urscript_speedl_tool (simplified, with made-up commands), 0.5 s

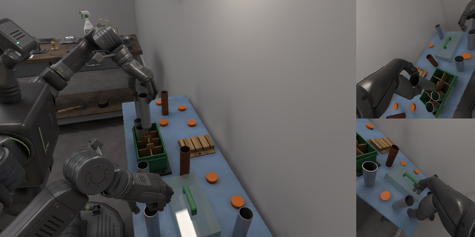R -74 488 312, 0 100 0, 91 0 42, 51, tips 15 13 124, 24 80 126, 6 80 125, -10 41 66, -22 39 59. L -126 370 655, 1 100 0, -97 1 25, 30, tips 15 -25 124, 24 -70 125, 6 -70 125, -10 -43 56, -22 -42 51. Base. Camera 659, 0 57 82, 100 0 0

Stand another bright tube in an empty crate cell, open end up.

right: speedl(in_tool([0.000, 0.000, 0.000, 0.00, 0.00, 0.00]), a=5)
right: rq_move(117)
right: set_thumb([0.000, 0.000, 0.000])
right: set_index([0.000, 0.000, 0.000])
right: set_middle([0.000, 0.000, 0.000])
right: set_ring([0.000, 0.000, 0.000])
right: set_little([0.000, 0.000, 0.000])
left: speedl(in_tool([0.045, 0.013, 0.063, 0.00, 0.00, 0.00]), a=5)
left: rq_move(213)
left: set_thumb([0.000, 0.000, 0.000])
left: set_index([0.000, 0.000, 0.000])
left: set_middle([0.000, 0.000, 0.000])
left: set_ring([0.000, 0.000, 0.000])
left: set_little([0.000, 0.000, 0.000])
set_base([0.000, 0.000, 0.000])
